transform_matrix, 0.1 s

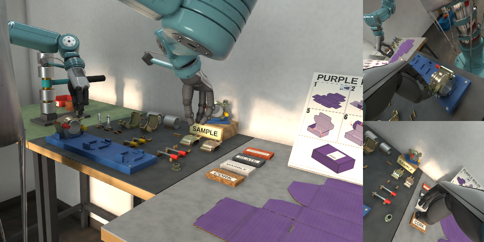R 518 -179 145, 0 1 -100, 100 0 0, 17, tips 15 31 124, 21 63 125, 4 63 125. L 416 236 99, 0 1 -100, 8 100 1, 4, tips 15 -32 124, 16 -59 125, 7 -44 64. Base. Camera -48 -671 335, 70 67 -25, 70 -71 6
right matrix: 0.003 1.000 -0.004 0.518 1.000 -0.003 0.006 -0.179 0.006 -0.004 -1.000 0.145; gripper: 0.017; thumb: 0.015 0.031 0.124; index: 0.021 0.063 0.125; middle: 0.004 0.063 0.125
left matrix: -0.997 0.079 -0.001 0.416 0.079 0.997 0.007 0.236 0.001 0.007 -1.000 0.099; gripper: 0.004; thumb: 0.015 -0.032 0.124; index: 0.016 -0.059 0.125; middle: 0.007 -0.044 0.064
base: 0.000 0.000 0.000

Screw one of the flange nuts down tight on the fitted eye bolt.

right matrix: 0.003 1.000 -0.005 0.518 1.000 -0.003 0.006 -0.179 0.006 -0.005 -1.000 0.145
left matrix: -0.850 0.528 0.002 0.416 0.528 0.850 0.007 0.235 0.002 0.007 -1.000 0.100; gripper: 0.000; thumb: 0.017 -0.045 0.120; index: 0.019 -0.045 0.120; middle: 0.007 -0.044 0.063
